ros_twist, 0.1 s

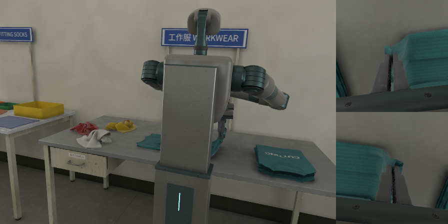R 556 -111 945, 0 -5 -100, 1 -100 5, 4. L 321 -116 944, 0 -5 -100, -2 100 -5, 6. Base. Camera -1032 -194 1375, 93 29 -22, 30 -95 5

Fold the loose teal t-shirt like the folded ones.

right_twist: {linear: {x: 0.000, y: 0.093, z: 0.071}, angular: {x: -0.17, y: 0.00, z: 0.01}}
right_gripper: {position: 0.003}
left_twist: {linear: {x: 0.007, y: 0.087, z: 0.064}, angular: {x: 0.00, y: 0.00, z: 0.00}}
left_gripper: {position: 0.004}
cmd_vel: {linear: {x: 0.000, y: 0.000}, angular: {z: 0.00}}
